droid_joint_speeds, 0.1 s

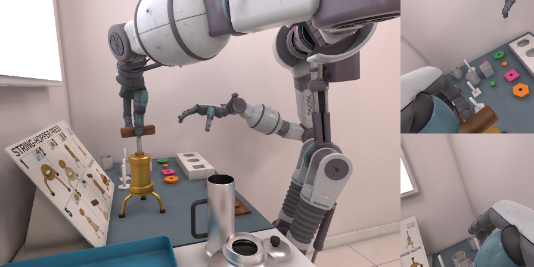R joints -12 18 -6 138 31 -40 42, 473 -79 1029, 38 76 -53, 92 -25 30, 119, tips 21 -14 152, 30 130 154, 6 130 155. L joints 64 78 -63 113 97 -53 -26, 561 355 1075, 0 0 -100, -59 81 0, 26, tips 21 -35 153, 30 -81 153, 6 -81 154. Torso joints 569. Base. Camera 261 1010 1192, 16 -97 -19, -99 -17 -1

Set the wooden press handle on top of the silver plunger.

[0.02, -0.01, -0.01, -0.02, 0.00, -0.01, 0.00, 0.00, 0.000, 0.000, 0.000, 0.000, 0.000, 0.000, 0.000, 0.000, 0.000, 0.00, -0.02, 0.00, -0.05, 0.02, -0.01, -0.04, 0.59, -0.001, 0.037, -0.004, -0.009, -0.030, 0.005, 0.000, -0.038, 0.000, 0.000, 0.000, 0.000, 0.00]
